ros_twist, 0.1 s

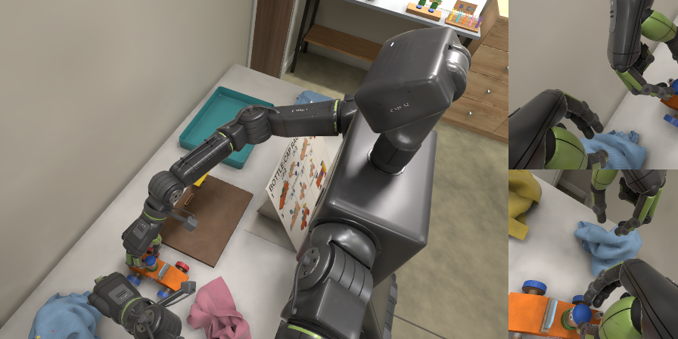R 447 216 123, -2 0 -100, 28 96 -1, 25, tips 15 26 125, 23 65 125, 7 66 125, -10 40 66, -22 39 59. L 443 348 176, 39 13 -91, -88 36 -32, 20, tips 15 -29 125, 24 -64 125, 6 -64 126, -10 -40 66, -22 -39 59. Base. Camera 132 454 963, 17 -60 -78, -91 -40 11

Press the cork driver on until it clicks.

right_twist: {linear: {x: 0.000, y: 0.000, z: 0.000}, angular: {x: 0.00, y: 0.00, z: 0.00}}
right_gripper: {position: 0.041}
right_thumb: {thumb_x: 0.000, thumb_y: 0.000, thumb_z: 0.000}
right_index: {index_x: 0.000, index_y: 0.000, index_z: 0.000}
right_middle: {middle_x: 0.000, middle_y: 0.000, middle_z: 0.000}
right_ring: {ring_x: 0.000, ring_y: 0.000, ring_z: 0.000}
right_little: {little_x: 0.000, little_y: 0.000, little_z: 0.000}
left_twist: {linear: {x: 0.001, y: 0.003, z: -0.002}, angular: {x: 0.00, y: 0.00, z: 0.00}}
left_gripper: {position: 0.021}
left_thumb: {thumb_x: 0.000, thumb_y: 0.000, thumb_z: 0.000}
left_index: {index_x: 0.000, index_y: 0.000, index_z: 0.000}
left_middle: {middle_x: 0.000, middle_y: 0.000, middle_z: 0.000}
left_ring: {ring_x: 0.000, ring_y: 0.000, ring_z: 0.000}
left_little: {little_x: 0.000, little_y: 0.000, little_z: 0.000}
cmd_vel: {linear: {x: 0.000, y: 0.000}, angular: {z: 0.00}}
